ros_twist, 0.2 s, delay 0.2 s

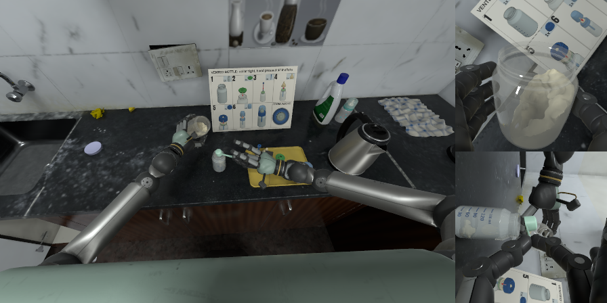R 492 -52 129, 33 94 -4, -10 8 99, 0, tips 0 -8 144, 23 87 141, 0 6 146, -23 78 145. L 654 109 138, 90 -40 -17, -39 -57 -72, 77, tips 0 51 145, 23 -44 146, 0 -44 146, -23 -43 146. Base. Head -2 54. Camera 127 -3 675, 59 -2 -81, -4 -100 0

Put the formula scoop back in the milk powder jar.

right_twist: {linear: {x: 0.066, y: 0.025, z: 0.094}, angular: {x: -0.04, y: 0.38, z: -0.11}}
right_gripper: {position: 0.000}
right_thumb: {thumb_x: 0.000, thumb_y: 0.000, thumb_z: 0.000}
right_index: {index_x: 0.000, index_y: 0.000, index_z: 0.000}
right_middle: {middle_x: 0.000, middle_y: 0.000, middle_z: 0.000}
right_ring: {ring_x: 0.000, ring_y: 0.000, ring_z: 0.000}
left_twist: {linear: {x: 0.000, y: 0.000, z: 0.000}, angular: {x: 0.00, y: 0.00, z: 0.00}}
left_gripper: {position: 0.062}
left_thumb: {thumb_x: 0.000, thumb_y: 0.000, thumb_z: 0.000}
left_index: {index_x: 0.000, index_y: 0.000, index_z: 0.000}
left_middle: {middle_x: 0.000, middle_y: 0.000, middle_z: 0.000}
left_ring: {ring_x: 0.000, ring_y: 0.000, ring_z: 0.000}
cmd_vel: {linear: {x: 0.000, y: 0.000}, angular: {z: 0.00}}
head: {pan: 0.00, tilt: 0.00}
